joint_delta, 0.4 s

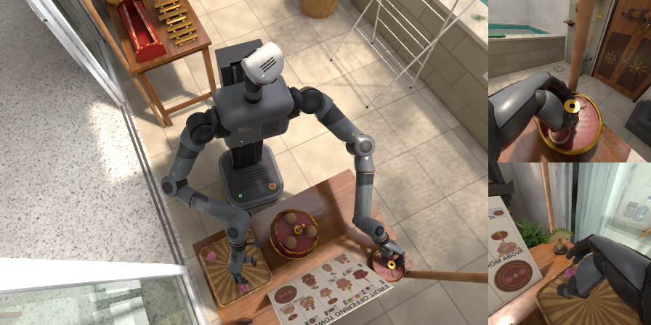R joints 22 44 -37 113 5 -76 114, 631 -196 162, 44 36 -82, 63 -77 0, 57, tips 16 10 124, 27 83 125, 6 83 125, -13 40 66. L joints 50 49 -76 56 15 -42 154, 777 415 57, 65 -17 -74, -26 -97 0, 27, tips 16 -26 123, 26 -70 124, 6 -69 124, -13 -40 60. Torso joints 625. Base. Camera 616 -181 1335, -36 8 -93, 28 96 -3

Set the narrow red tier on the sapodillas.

R500500501500501499499501t500500500i500500500m500500500r500500500 L497703495776513546439485t503477493i499514496m500511496r500499497 T499 B500500500
